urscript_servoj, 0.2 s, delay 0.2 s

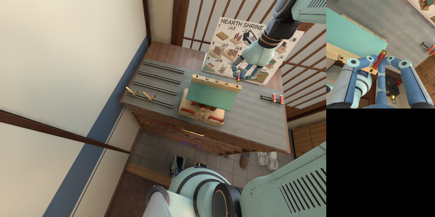R joints -3 10 96 -2 66 94, 454 13 242, -1 -3 -100, 0 -100 3, 6, tips 0 -16 146, 6 6 143, -5 6 143. Torso joints 276. Base. Camera 30 228 641, 40 12 -91, 30 -95 0
servoj([-0.0472, 0.1830, 1.6829, -0.0403, 1.1552, 1.6360])
rq_move(244)
set_thumb([0.000, -0.016, 0.146])
set_index([0.006, 0.006, 0.143])
set_middle([-0.005, 0.006, 0.143])
set_torso([0.276])
set_base([0.000, 0.000, 0.0000])

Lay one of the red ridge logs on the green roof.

servoj([-0.2738, 0.1123, 1.7144, -0.0770, 1.2016, 1.8731])
rq_move(255)
set_thumb([0.000, -0.001, 0.138])
set_index([-0.005, -0.004, 0.134])
set_middle([0.006, -0.004, 0.134])
